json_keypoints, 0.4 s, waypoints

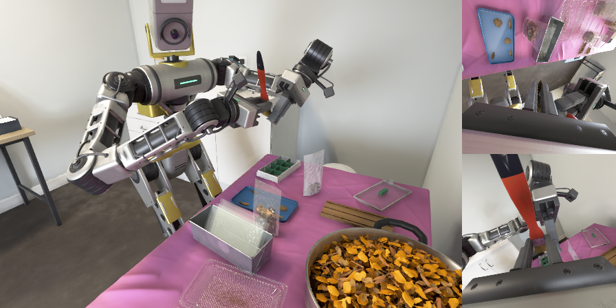R 438 -19 340, 6 100 -7, 96 -8 -25, 25. L 458 7 296, -25 -61 -76, 10 -79 60, 8. Base. Camera 845 -591 520, -62 66 -42, 74 67 -4
{"right": {"points": [430.4, -138.2, 348.6, 415.9, -17.0, 345.9, 459.2, -20.4, 334.6]}, "left": {"points": [487.5, 79.3, 386.7, 459.4, -4.4, 304.2, 456.6, 17.8, 287.4]}, "base": [0.0, 0.0, 0.000]}

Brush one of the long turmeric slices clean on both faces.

{"right": {"points": [427.2, -144.6, 332.4, 417.1, -23.8, 328.2, 451.0, -26.4, 319.4]}, "left": {"points": [487.5, 79.3, 386.9, 459.4, -4.2, 304.2, 456.7, 17.5, 287.7]}, "base": [0.1, 0.0, 0.000]}
